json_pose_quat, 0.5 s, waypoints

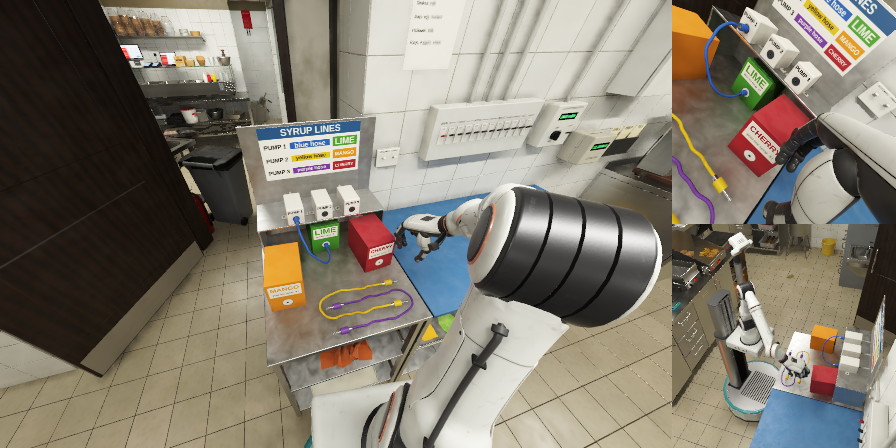R 557 -205 188, 8 -3 -100, 92 39 6, 56, tips 21 28 176, 34 105 178, 9 105 178, -14 57 94, -30 55 84. Base. Camera 25 144 794, 76 -10 -64, -14 -99 0
{"arm": {"position": [0.557, -0.205, 0.188], "rotation": [0.043, 0.550, 0.834, 0.009], "gripper": 0.056, "thumb": [0.021, 0.028, 0.176], "index": [0.034, 0.105, 0.178], "middle": [0.009, 0.105, 0.178], "ring": [-0.014, 0.057, 0.094], "little": [-0.030, 0.055, 0.084]}, "base": [0.000, 0.000, 0.000]}

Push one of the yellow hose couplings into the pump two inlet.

{"arm": {"position": [0.557, -0.159, 0.067], "rotation": [0.055, 0.628, 0.776, 0.011], "index": [0.034, 0.106, 0.178]}, "base": [0.000, 0.000, 0.001]}
